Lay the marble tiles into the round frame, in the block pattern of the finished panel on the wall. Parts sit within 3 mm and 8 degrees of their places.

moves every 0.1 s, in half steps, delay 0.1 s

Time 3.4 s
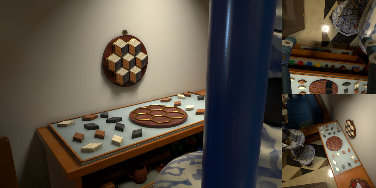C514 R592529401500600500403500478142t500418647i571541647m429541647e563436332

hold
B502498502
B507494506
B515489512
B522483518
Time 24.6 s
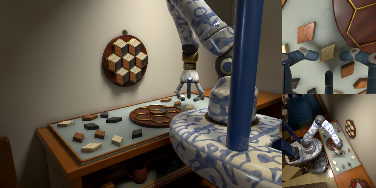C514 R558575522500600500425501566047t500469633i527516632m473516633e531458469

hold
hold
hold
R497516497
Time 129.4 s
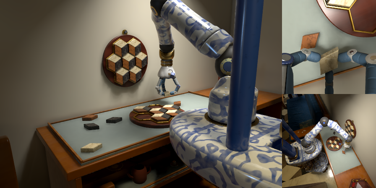C514 R530573543500600501407499537038t500473633i523514632m477514632e520470473

R441504423498558499500e456496430
R450510434498554499500e464502442
R461512453498542499500e474504459
R476512470500530500500e482506475
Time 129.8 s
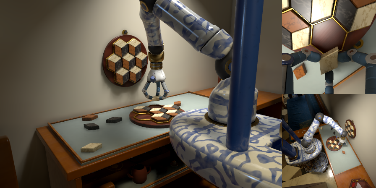C514 R517574526500600500431500572038t500473633i523513632m477514632e511468457

R489508485499516502500
hold
hold
hold
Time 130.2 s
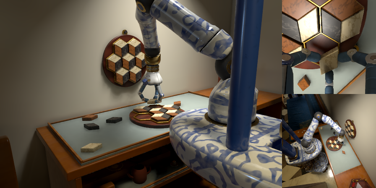C514 R514576522500600500442500582038t500473633i523513632m477514632e509468454

R502510501500504500500
R504520502502508501500
R502522501
R502518501
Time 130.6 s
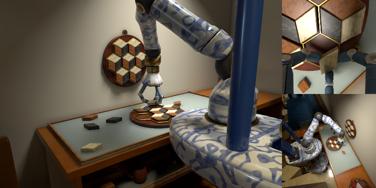C514 R514578522499600501444499583038t500473633i523513632m477514632e509469455

R500512500
R499506502t500503499i498497499m502497499
R499504502t500501500i499499500m501499500
R499504502t500499500i500501500m499500500
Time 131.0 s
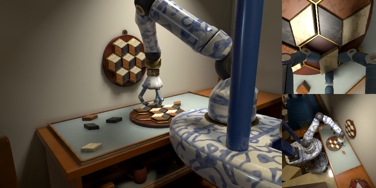C514 R514581522499600501445499583038t500473633i523513632m477514632e508471456

Rt500499500i501501500m499501500
R500496500t500498500i502501500m498501500
R500478500t500498499i503501500m497502500
R500462500t500497500i503501500
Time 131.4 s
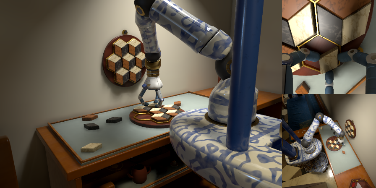C514 R514581522499600501445499583041t500471633i524514633m476515633e508471456

R500470500t500498500i502501500m498501500
Rt500499500
Ri501501500m499500500
hold
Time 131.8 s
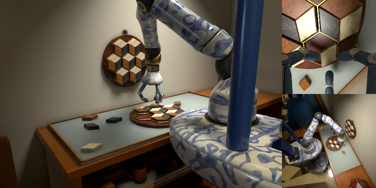C514 R514576522499600501445499583046t500469633i527515633m474516633e510468454

R496498498
R480494492e489504485
R458488482500502500500
R429484473
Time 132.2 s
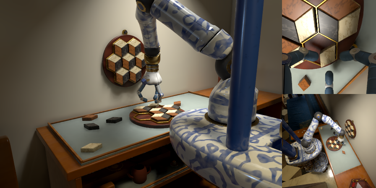C514 R512575522499600501445499583047t500469633i528516633m473516633e509468453

R409484464
R402490459498502499500e474516454
R400498460e471524460
R398500460e473526465
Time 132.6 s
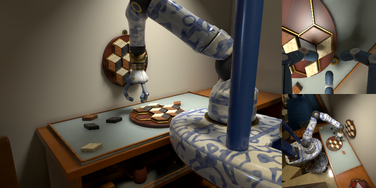C514 R495572515500600501446499584047t500469633i528516633m473516633e504470444

R400500459500502500500
R402500459
R401502461499502502500
R401502461e478534484
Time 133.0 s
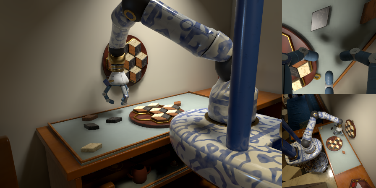C514 R473572507501600501447500585047t500469633i528516633m473516633e499476437

R401502461e478540486
R410508462499502502500e479540493
R424518469e480540500
R446522480
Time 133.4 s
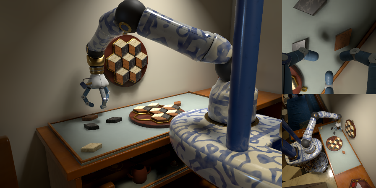C514 R452573499501600500448500586047t500469633i528516633m473516633e494484434

R464520487
R483512493
hold
hold
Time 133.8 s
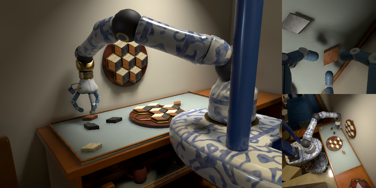C514 R443577495500600500449500586047t500469633i528516633m473516633e491490435

hold
R499514508498504499500
R499528513498508499500
R500532511500506500500
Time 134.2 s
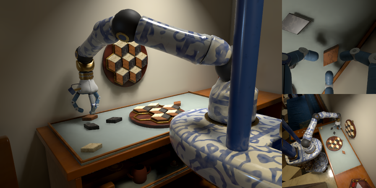C514 R443578496500600500450500586047t500469633i528516633m473516633e491491436

R500526504
R501518503500502500500
R499512502
R500506500
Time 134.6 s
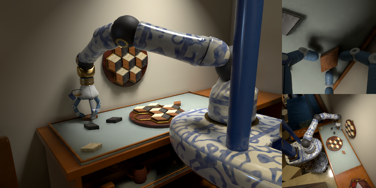C514 R443584497500600500452501588047t500469633i528516633m473516633e490494438

hold
hold
Rt500502500i498499500m502498500
Rt500504500i496498500m504497500
Ri495497500m504497500
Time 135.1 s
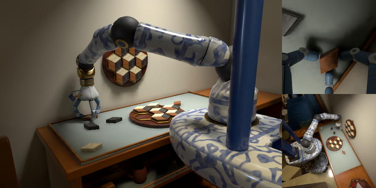C514 R443585497500600500453500588046t500469633i527516633m473516633e490495438

Ri496497500m504497500
Ri498499500m502499500
Rt500503499i498499499m503499499
R500498500t500505498i496498497m504498497
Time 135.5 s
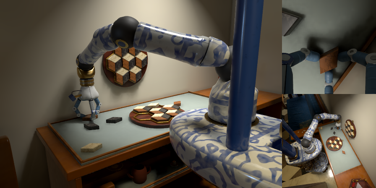C514 R443585497500600500453500588039t500472633i524514633m477513633e490495438

R500492500i496497497
R500484500t500505498m504497497
R506470500m503497498
R514458504
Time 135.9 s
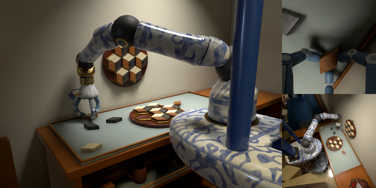C514 R443582497500600500453501588037t500473633i523514632m478514632e490494438

R529456508500510500500e511468485
R547458511500522500500e512464481
R571470517500530500500e516460483
R590482522501532498500
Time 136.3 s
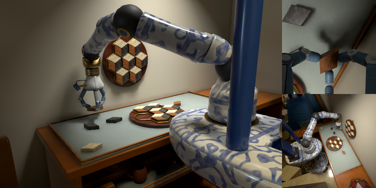C514 R451574499499600500462500593037t500473633i523514632m478514632e493487435

R598492524501534498500
R598496524501536498500
R600498524501536498500e514474502
R600498524501536498500e511480505
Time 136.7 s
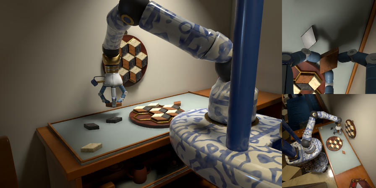C514 R472572504499600500487500599037t500473633i523514632m478514632e497478433

R600498524501536498500e512482512
R598498525500536500500e513484516
R598500524499536497500
R597500523499534497500
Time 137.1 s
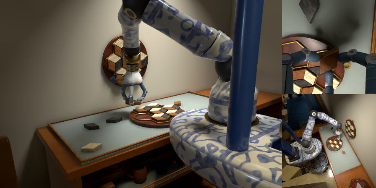C514 R494572509499600500515500599037t500473633i523514632m478514632e500473436

R588502522501532498500
R578506520501532498500e505500524
R557508515501526498500e500506520
R536508508500518500500e498506514
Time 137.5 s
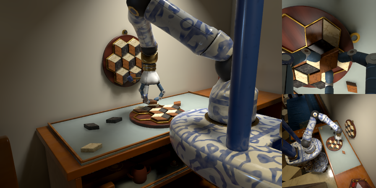C514 R512573513500600500538500592037t500473633i523514632m478514632e502471441

R518504503500510500500i497496498m502496499e499504508
hold
hold
hold
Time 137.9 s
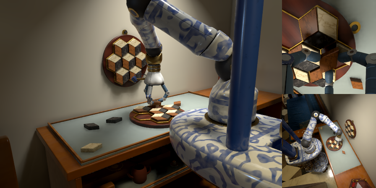C514 R515574513500600500544500590037t500473633i523514632m477513632e502472443

hold
R500508500497496497500
R503518499493494495500
R502518501494494498500
R502512501
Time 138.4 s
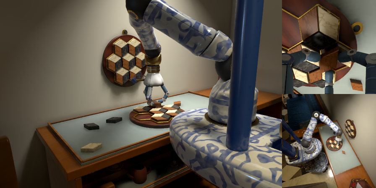C514 R515576513502600498542501591037t500473633i523514632m477513632e502474445

R498508504500500500500
R498506506t500503499i498497499m502497499
R498504504t500501500i499499500m501499500
R499504502t500499500i501500500m499500500
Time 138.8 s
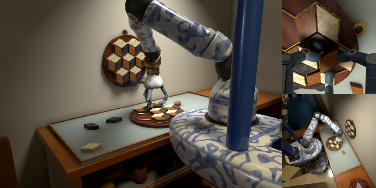C514 R515578514502600497541502591037t500473633i523514632m477513632e501475446

Rt500499500i502501500m499501500
Rt500498500m498502500
R500498500t500497500i503502501m497502500
R500494500t500497500i504503501m497502500
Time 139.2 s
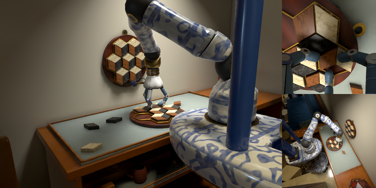C514 R515579514502600497541502591039t500471633i524514632m476514633e501476447

R500484500i503502500m497501500
R501476498i502501500
R501484498
R500494500
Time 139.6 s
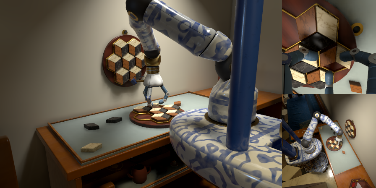C514 R515576514502600497541502591046t500469633i527516633m473516633e502474446

hold
hold
R485494489500492500500
R468488478502482501500
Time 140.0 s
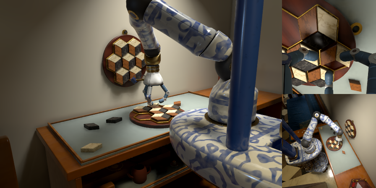C514 R515575514502600497541502591047t500469633i527516633m473516633e502474446

R449484466502474501500e496490457
R433486457500468500500e495492450
R426492454500466500500e498494452
R427496452501464503500e500494454
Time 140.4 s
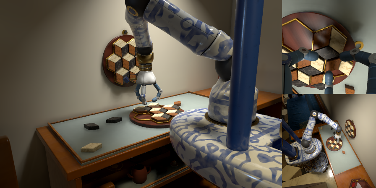C514 R507573509502600498527501596047t500469633i527516633m473516633e502471437

R427498452501466503500e500496459
R427500452501466503500e498498462
R429500453499466502500e499502467
R428502455499466502500e497504471
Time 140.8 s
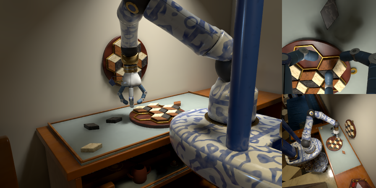C514 R491572499502600499501501600047t500469633i527516633m473516633e501471428

R435510458499466502500e496508479
R446518464501470503500e494510484
R459522474501476503500e493510491
R475520483499482502500e493510497
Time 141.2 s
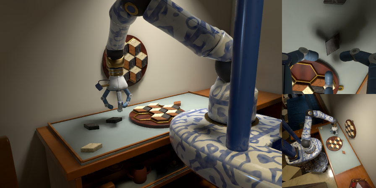C514 R475574489501600500473500596047t500469633i527516633m473516633e500472422

R489512491
R496504498499498502500
hold
hold
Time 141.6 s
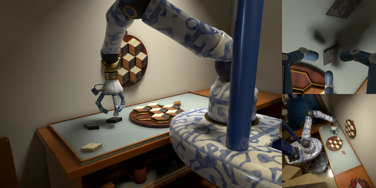C514 R471577486500600500465500594047t500469633i527516633m473516633e499474422

R500514504
R501528509500502500500
R501532507
R501528503
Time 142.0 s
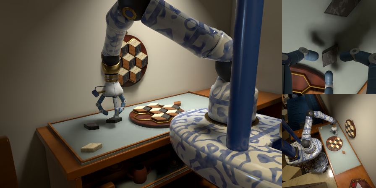C514 R471580487500600500466500594047t500469633i527516633m473516633e498476423

R500520500
R499512502t500502500i498498500m503499500
Rt500504500i496497500m505498500
hold
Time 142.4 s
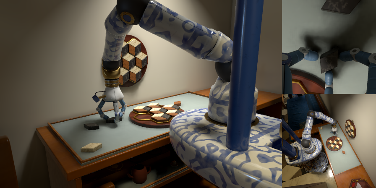C514 R471584488500600500466500594046t500469633i527516633m473515633e497478425

Rt500504500i496497500m504497500
Ri496497500m502498500
Rt500503499i498499499m502498499
Rt500505497i496498497m505497497
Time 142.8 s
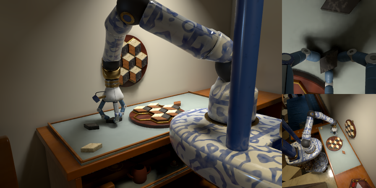C514 R471584488500600500466500594038t500472634i523513633m477514633e497478425

hold
Rt500504498
R500494500i496497498
R500484500
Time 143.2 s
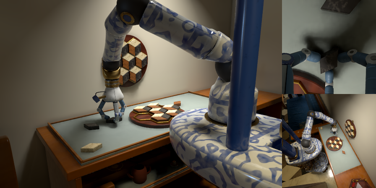C514 R471584488500600500466500594037t500473633i523514632m478514633e497478425

R506470502
R512458507500498500500
R524454514500484500500e519472501
R539458525500466500500e523466512
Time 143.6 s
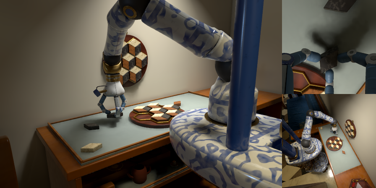C514 R472578489500600500464500593037t500473633i522514632m478514633e499474424

R560470538500454500500e527462529
R576480547500446500500
R583490552501444498500
R583496552501444498500
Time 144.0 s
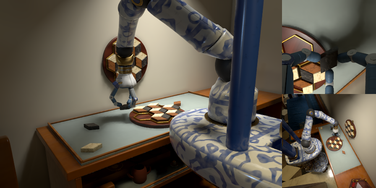C514 R486572497499600500434500575037t500473633i522514632m478514633e505466430

R581498551500442500500e530478554
R583498552500442500500i498496498
R583500550501442498500
R581500549501444498500
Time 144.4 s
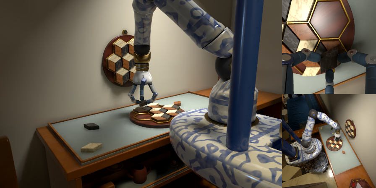C514 R504572508500600500409500540036t500473633i522514632m478514633e512461442

R574502546500446500500
R564506538500450500500
R547508528501458498500m502496498e518500534
R529508519501470498500e509502521
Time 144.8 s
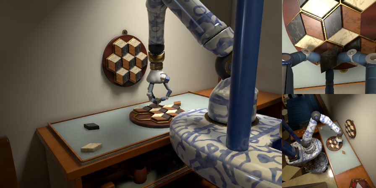C514 R519573517500600500400500503036t500473633i523513632m479514632e520458454

R516506509500484500500e504502510
hold
hold
hold
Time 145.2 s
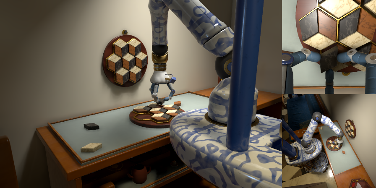C514 R522574518500600500400500492037t500473633i523513632m478514632e522458457

hold
R499506502503504503500
R499514502506506507500
R499514502
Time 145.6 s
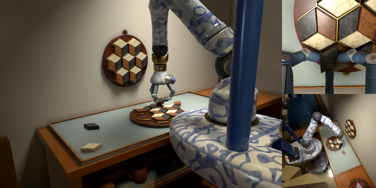C514 R522575518498600501400498494037t500473633i523513632m478514632e522458458

R500512500501500503500
R496510498
R494510500t500503499i498497499m501497499
R496506500t500501500i499499500m500499500
